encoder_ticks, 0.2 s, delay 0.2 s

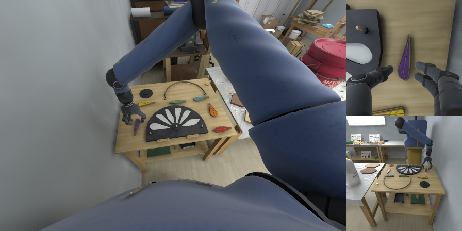R joints 103 -5 -120 103 -56 6 107, 590 223 49, 0 2 -100, 0 100 2, 54, tips 0 -39 177, 15 38 178, -15 38 178. Torso joints 697. Base. Head -4 54. Camera 130 -6 724, 59 -4 -81, -7 -100 0
3223,1986,688,3216,1407,2116,3262,54,0,-39,177,15,38,178,-15,38,178,697,0,0,2048,2004,2658

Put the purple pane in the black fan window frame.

3213,1985,682,3210,1410,2108,3257,55,0,-39,177,15,38,178,-15,38,178,697,0,0,2048,2004,2658
